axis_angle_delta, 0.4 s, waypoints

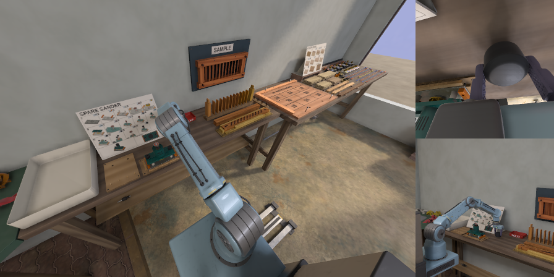R 722 -53 36, 0 0 -100, 1 -100 0, 56. Base. Camera 10 141 681, 61 -38 -70, -53 -85 0

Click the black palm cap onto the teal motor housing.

position: -6.5 10.6 10.5; gripper: 4.7
